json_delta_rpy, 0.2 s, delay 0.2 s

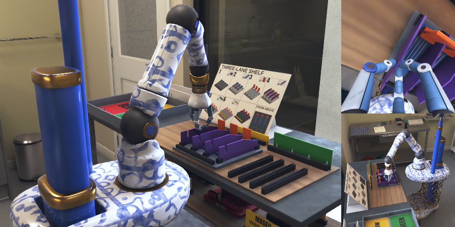R 458 210 79, 3 2 -100, 2 -100 -2, 7, tips 0 -14 146, 8 6 144, -7 6 146. Base. Camera -420 -849 553, 55 79 -29, 82 -58 -2

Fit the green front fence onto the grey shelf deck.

{"arm": {"position": {"x": 11.9, "y": -20.7, "z": 17.6}, "rotation": {"roll": 0.3, "pitch": -3.1, "yaw": 5.5}, "grip": 0.16, "thumb": {"thumb_x": 0.0, "thumb_y": 1.0, "thumb_z": 0.6}}}
